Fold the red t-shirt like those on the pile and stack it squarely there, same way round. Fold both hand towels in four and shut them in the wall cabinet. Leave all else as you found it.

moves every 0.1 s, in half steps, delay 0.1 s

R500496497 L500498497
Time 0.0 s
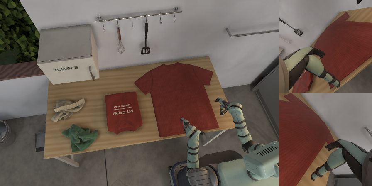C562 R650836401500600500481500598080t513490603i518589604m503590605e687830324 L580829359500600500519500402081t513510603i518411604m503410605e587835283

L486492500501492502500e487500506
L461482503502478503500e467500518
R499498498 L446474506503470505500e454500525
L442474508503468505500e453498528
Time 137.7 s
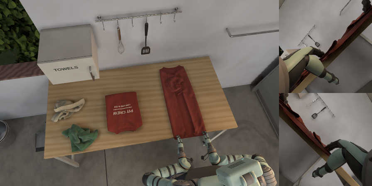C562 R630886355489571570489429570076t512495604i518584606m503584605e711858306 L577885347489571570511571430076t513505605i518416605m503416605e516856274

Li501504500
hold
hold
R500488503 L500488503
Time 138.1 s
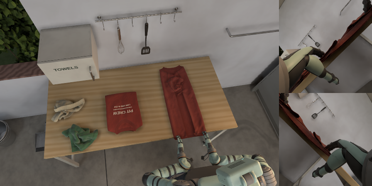C562 R630886355489571570489429570076t512495604i518584606m503584605e711858306 L577885347489571570511571430076t513505605i518417605m504417605e516856274

R500476507 L500478507i500503501
R499480513i500499500 L499480513i500500501m500501500
R497490517i500501500m500501500 L497490517i499498500m500498500
R496502512i500502499 L498502514i499497500m500497500
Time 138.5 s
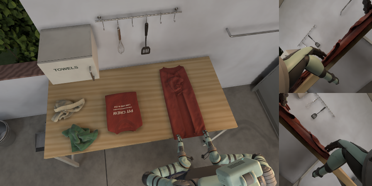C562 R629883358489571570489429570075t512495604i518582606m503582605e711857307 L577883349489571570511571430074t513505605i518418606m504419605e515855275

R499510506 L499508506
R500510500m500501500 L500510500e502498506
R500510500 L499512498e502498506
R501506494 L501506494
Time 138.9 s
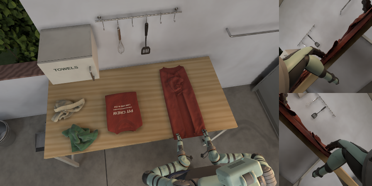C562 R629885359489571570489429570076t512495604i518584605m503584605e710857307 L577885350489571570511571430076t513505605i518416606m504416605e516855276

R502502489 L503502491
R504500488 L504500488i500501500
R502498486i500499501 L502498486m499501500
R502498486e503498500 L501498484i500502500m499502500
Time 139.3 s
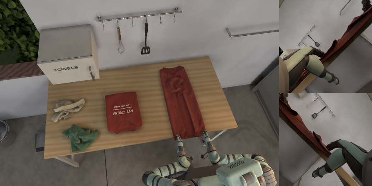C562 R629886357489571570489429570078t512495604i518585605m503585605e711858306 L577886348489571570511571430078t513505605i518415605m504415605e516856275

R501498487t501503500i500496501m500497500 L502498486t500499500i500503500m499503500
R501496494502500499500t501505501i500496501m500499500 Lt500497501i500503501m500502501
Rt501514502i500491502m500496501 L500496500503500500500t500486502i500510502m500506501
R500496503503500500500t500503500i500496500m500496500 L500494503t500497499i500506500m500505500
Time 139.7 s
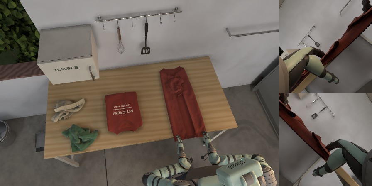C562 R630885355489570570489429569071t513500605i518583606m503584605e711858306 L577885347489570570511571431073t513502606i517417606m503416605e516856274

R500494503t500503500m500495500 L500494503t500500499i500504500
R500494503m500496500 L500496503503500500500t500504498i500503499m500504499
R500494503503500500500t500502500i500496500m500495500 L500494503t500499499i500505500m500505500
R500494503t500503500i500495500m500495500 L500494503t500496500i500506500m500506500
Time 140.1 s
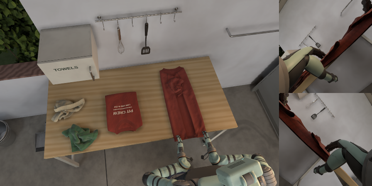C562 R629885356488569571489428568064t513503605i518580605m503579605e711858306 L577885348489569572511572432067t513500605i517421605m503421605e516856274

R500494503m500495500 L500494503t500495500i500506500m500506500
R500494503503500500500t500503500i500496500m500495500 L500494503503500500500t500495500i500506500m500505500
R500494503i500495500m500495500 L500494503t500496500i500506500m500505500
R500494503t500503500i500495500m500495500 L500494503503500500500t500495500i500506500m500505500
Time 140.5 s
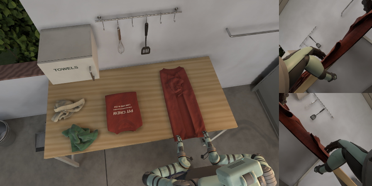C562 R629884357488568573489426567056t513506605i518575605m503574605e711858307 L577884349489568572510573433056t513494604i518426605m503426605e516856275

R501494502503500500500i500495500m500495500 L500494503t500496500i500506500m500505500
R501494502t500503500i500495500m500495500 L500494503503500500500t500496500i500506500m500505500
R500494503t500504500i500495500m500495500 L500494503t500496500i500506500m500505500
R500494503503500500500i500495500m500495500 Lt500496500m500505500
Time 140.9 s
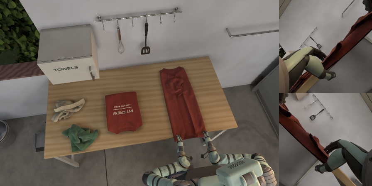C562 R629883358488567573489426566049t513508605i518570605m503570605e711857307 L577883350488567574510574434047t513491605i518431605m503430605e516856275

R500494503t500505500i500495500m500495500 L500494500503500500500t500496500i500505500m500505500
R500494503i500495500m500495500 L500494503t500496500i500505500m500505500
R498494501503500500500t500505500i500495500m500495500 L500494503t500496500i500505500m500505500
R500494500t500504500i500495500m500494500 L500494500503500500500t500496500i500505500m500505500
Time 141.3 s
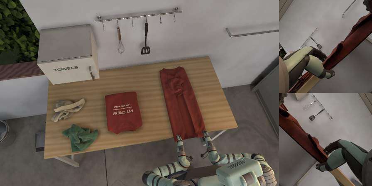C562 R629882359488565575490424565038t513513605i518564605m503564606e710857308 L577882351488566574510575435037t513486605i518436605m503436605e516856276

R500494500t500506500i500495500m500494500 L500494500t500496500i500505500m500505500
R500492500503500500500i500494500m500494500 L500494500t500496500i500505500m500505500
R500492500t500505500i500494500m500494500 L500492500503500500500t500496500i500505500m500505500
R500494500t500505500i500494500m500494500 L500492500t500496500i500505500m500506500
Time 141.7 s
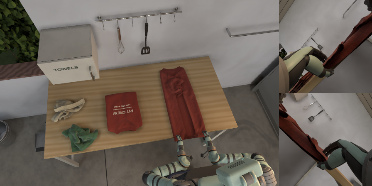C562 R629881360488564576490423563027t513519605i518558606m503558606e710857308 L577881351488564576510577436028t513481605i518441605m503441606e516855276

R500494500503500500500t500506499i500494499m500493499 L500494500503500500500t500496500i500505500m500506500
R500494500t500506499i500494499m500494499 L500494500t500495500i500505500m500506500e499496508
R500492500503500500500t499505500i500494500m500493499 L500494500503500500500t500493500i500506500m500506500
L500492500t500495500i500506500m500507499
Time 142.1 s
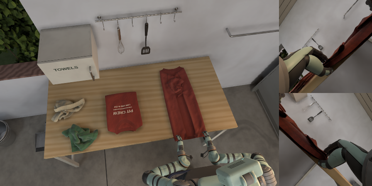C562 R629880360488563576490423562016t513524604i518553605m503553606e710857308 L577880351488563577510577437019t513477605i518445606m503445606e516855276

R502494499503500500500t500504500i500495500m500494499 Lt500495500i500506500m500507499
R502494499t500505500i500493500m500494500 L500494497503500500500t500495500i500507500m500507499
R500496497t500506500m500494500 Lt500495499i500507499m500507499
Rt500506500i500493500m500494500 Lt500494500i500508499m500507499
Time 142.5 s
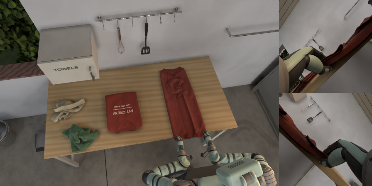C562 R629879360488562577490422561007t513528605i518548607m503548606e710857308 L577879352488562578509579439008t513472605i518451606m503451606e516855277

Rt500507499i500491498m500492499 Lt500494500i500509499m500507499
Rt500509499m500496498 Li500504499m500502499
Rt501511497i499491497m501493497 Lt500492497i499508497m501506497
R500500500500500500500t502526489i497482492m501488493 Lt502476491i498518493m501512495
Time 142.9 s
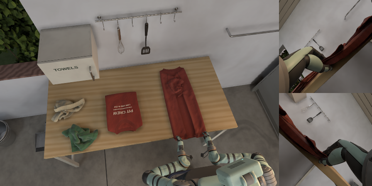C562 R629879360488562578490421561004t513529606i519546607m503547607e710857308 L577879352488561578509579439006t513471606i518453607m503452607e516855277

Rt505537479i496474486m501483491 Lt504465482i497526487m501517492
R500500497t505540476i496471484m502482490 Lt505461477i497529484m501518491
R500502497
Rt505538477m501482490 Lt505464478
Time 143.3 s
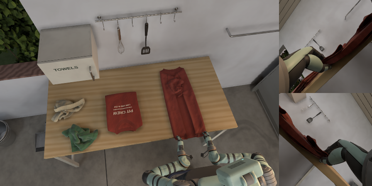C562 R629879360488561578490421561001t512532605i518545606m502547607e710857308 L577879352488561578509579440000t513467605i518454607m504454607e516855277

hold
Le507514478
Le517528451
L500504497e524534437
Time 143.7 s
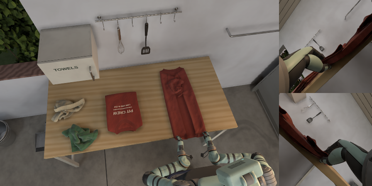C562 R629879360487561578490421561001t512532605i518545606m503547607e710857308 L577879352488561578509579440000t513467605i518454607m504454607e516856275

Le530532438
R501494494 L499494496497500500500
R501484492494500499500e506492505 L500484493e505504479
R501478492494500499500 L501476492497500500500
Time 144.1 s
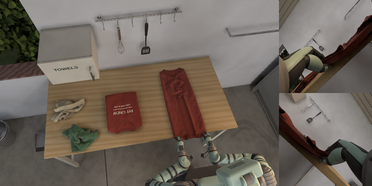C562 R629878359488562577490422561001t512532605i518545606m503546607e711857308 L577878351488562577510578438000t513467605i518454606m504454607e521862264

R502472489494500499500 L502472489494500499500
R502468486492500499500 L502468486492500499500
R503464483489500498500 L503464483489500498500
R503462483489500498500 L503464483489500498500
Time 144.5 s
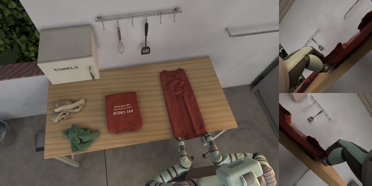C562 R629871356488568572489427567001t512532605i518545606m503546607e712856308 L577871348489568573510574433000t513467604i518454606m504454607e521862261

R502462486489500498500 L503462483489500498500
R501464484487500499500e500500503 L501462484486500498500e503502505
R503462483486500498500 L501462484486500498500
R504462485488500496500 L504462485487500499500
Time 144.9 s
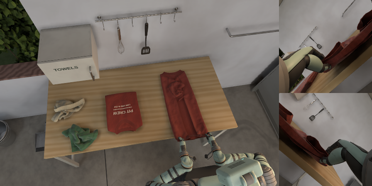C562 R630864353489575565488434574001t512532605i518545606m503546607e712856308 L578864345490575566512566426000t513467604i518454606m504454607e522862261

R503464483488500496500 L504462485487500499500
R503464483489500498500 L506462484486500498500e534518496
R502464486489500498500 L509464484488500496500e611550432
R500476490492500499500 L500478490e620546417
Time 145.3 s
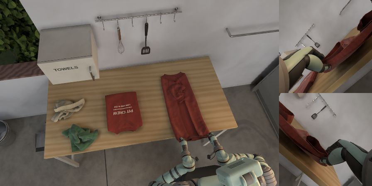C562 R630857350490581558487442580001t512532605i518544606m503546607e709859306 L579856341492582557512558419000t513467604i518454606m504454607e534869255

R503488493 L494490495498498501500e559518459
Le514502493
hold
hold
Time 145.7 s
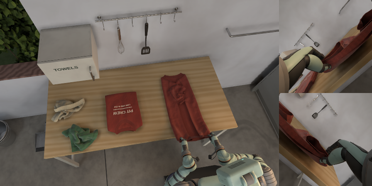C562 R631855349491582556486443581001t512532605i518544606m503546607e708859306 L578855341491582556513557419000t513467604i518454606m504454607e542871250

hold
hold
L499498496
hold
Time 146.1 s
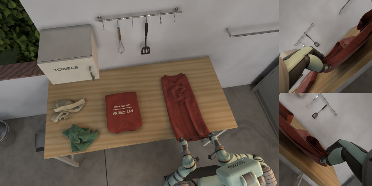C562 R631855349491582557487443581001t512532605i518544606m503546607e708859306 L578856341491582557513557419000t513467604i518455606m504454607e542871249

L500498497
hold
hold
R498490497497500500500e470540436 L502494499e558508467
R499488498e464548420 Le569510462
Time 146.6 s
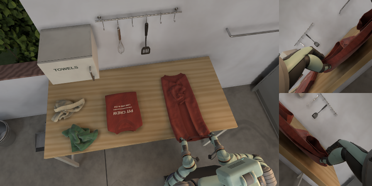C562 R631855349491582556486443581001t512532605i518544606m503546607e708859306 L578856341491582557512557419000t513467604i518455606m504454607e542871249

Re484520463 L499496496
R502496499500500500500
R500498500
hold
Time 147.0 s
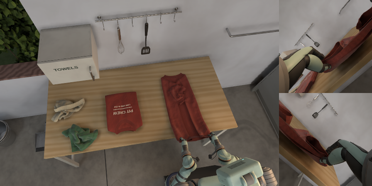C562 R631854349491583555486444582001t512531605i518544606m503546607e703866296 L578855341491582556513557419000t513467604i518455606m504454607e550872244

hold
hold
R500488497e487504470 L500488497e502492499
R500474497e471502437 L500474497e502478499
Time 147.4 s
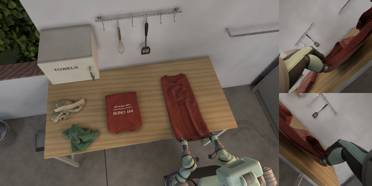C562 R631854349491583555487444582001t512531605i518544606m503546607e702866293 L578855341491582557513557419000t513467604i518455606m504454607e550872244

R499460496503500500500e465486425 L499460496e500464500
R499450496e460476428 L499450496e501458502
R500446497e454472437 L500446497e505456504
R502452499e464468452 L500452500e503458500
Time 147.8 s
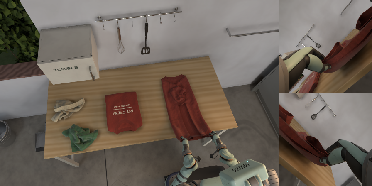C562 R631843349491582556487443581001t512531605i518544606m503546607e693862278 L578844340491582557513557419000t513467604i518455606m504454607e551863245

R500458500e474464462 L500458500e499458498
R500460500e476462466 L500460500e498458497
R500458497e472462466 L500456497e499458498
R500456497e473462468 L500456497e499458498
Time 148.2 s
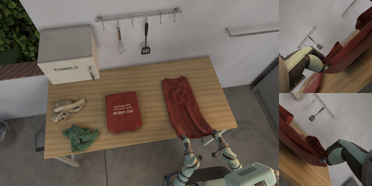C562 R631835349491582556487443581001t512531605i518544606m503546607e688856271 L578837341491582557513557419000t513467604i518455606m504454607e551856245

R500460497e477460470 L500462497e498458497
R502462499e474460469 L502462499e498458497
R500462500e470460467 L502460499e500458497
R500462500e464458466 L500462500e499458496
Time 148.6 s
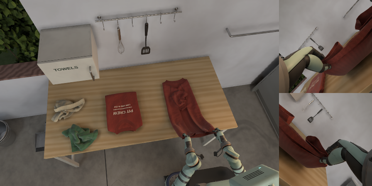C562 R631827349491582556487443581001t512531605i518544606m503546607e682848264 L578828341491582557513557419000t513467604i518455606m504454607e551847245

R500468497e467456462 L499468498e495458493
R500480497497500500500e468462461 L499480498e492464491
Re473478472 Le495482496
hold
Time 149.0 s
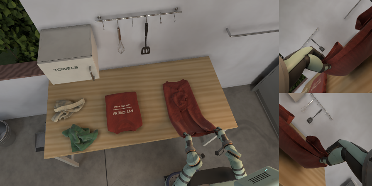C562 R631822349491583555486444582001t512531605i518544606m503546607e675839256 L578823341491582557513557419000t513467604i518455606m504454607e550838243

hold
hold
hold
Re507502507
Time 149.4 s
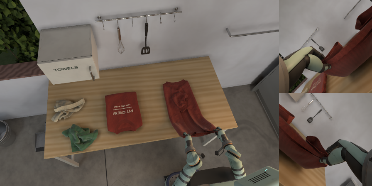C562 R631822349491583555486445582001t512531605i518544606m503546607e673838255 L578823341491582556513557419000t513467604i518455606m504454607e550838243

Re547506540
Re584504575
Re594494593
Re587482600
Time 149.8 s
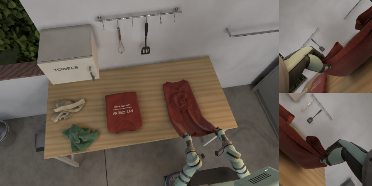C562 R630822349491583555486444582001t512531605i518544606m503546607e683839263 L578823340491582557513557419000t513467604i518455606m504454607e550838243

R500496500e579472603
Re569462603
Re558452601
Re550442599
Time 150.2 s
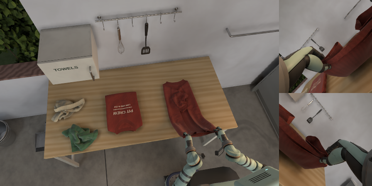C562 R631822349491583555486444582001t512531605i518544606m503546607e701833285 L578823341491582557513557419000t513467604i518455606m504454607e550838243

R502496496496500501500e530450579 L501496494494500499500
R502496489483500497500e500482534 L502494489483498497500e512502521
R502494482473500497500e473512499 L501492484475498496500e518502533
R501492480471500496500 L501490480469500495500e530502535
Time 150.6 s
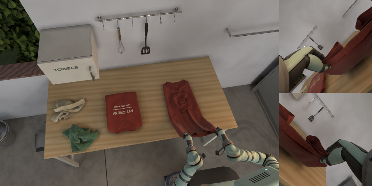C562 R631822347492588546486453587001t512531605i518544606m503546607e706825300 L579823339493588547514548413000t513467604i518455606m504454607e552838247

R501494480471500493500 L502490479468500496500e539502539
R501494480471500493500 L503490481469500495500e546500538
R501494480471500496500 L502492482469500495500e554498536
R502496482471500496500 L502492482469500497500e561494535
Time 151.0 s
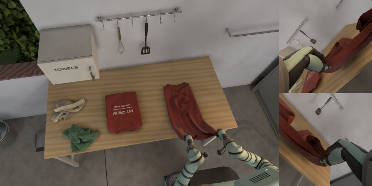C562 R631822343496596528484472595001t512531605i518544606m503545607e697829297 L579822335496596528515528405000t513466604i518455606m504454607e559838253

R501496484477500494500 L501492484474500498500e557492529
R500496490488500496500 L500494490487498499500e532496514
hold
hold
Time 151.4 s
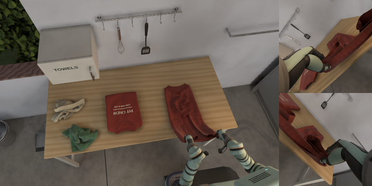C562 R632822340498599514484486598001t512531605i518544606m503545607e685834291 L579822332498599514516514402000t513466604i518455606m504454607e569837258

R500496497
hold
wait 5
B493500500
B480500500
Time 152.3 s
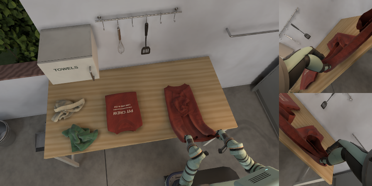C562 R632822340498599514484486598001t512531605i518544606m503545607e685834290 L579822332497599513516514402000t513466604i518455606m504454607e569837257

B465500500
B454500500
B448499500
L501496492 B447499500
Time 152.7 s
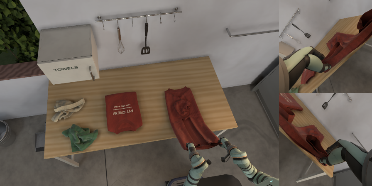C562 R635821320498599514484485598001t512531605i518544606m503545607e687834271 L583821312497599514516514402000t513466604i518455606m504454607e572837238

B453500500
L498502511497500500500 B464500500
B480500500
hold
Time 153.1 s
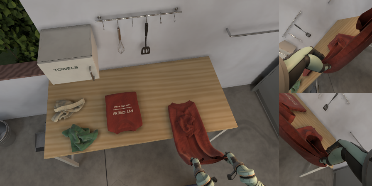C562 R638821303498599515484485598001t512531605i518544606m503545607e690834256 L586821295497599514516514402000t513466604i518455606m504454607e575837224

hold
hold
hold
hold
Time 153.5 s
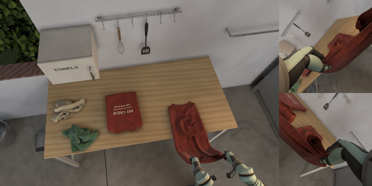C562 R637822307498599514484486598001t512531605i518544606m503545607e690834256 L585822298498599513516513402000t513466604i518455606m504454607e575837224

hold
hold
hold
hold
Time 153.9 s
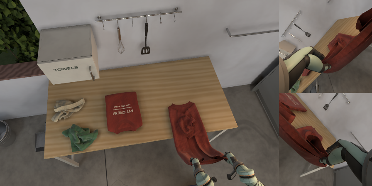C562 R638821305498599514484486598001t512531605i518544606m503545607e690834256 L585821296498599513516514402000t513466604i518455606m504454607e575837223

hold
hold
B502500500
B510500500
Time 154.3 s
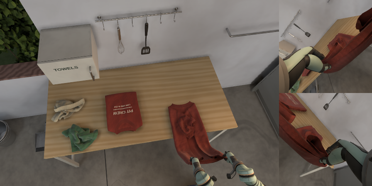C562 R638821306498599514484486598001t512531605i518544606m503545607e690834257 L585821297498599513516514402000t513466604i518455606m504454607e575837224

B523500500
B537500500
B548500500
B555501500
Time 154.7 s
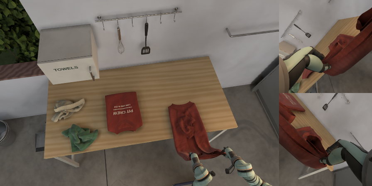C562 R635821319498599514484485598001t512531605i518544606m503545607e688834272 L583821311497599514516514402000t513466604i518455606m504454607e573837239

B559501500
B560500500
B557500499
B550500499
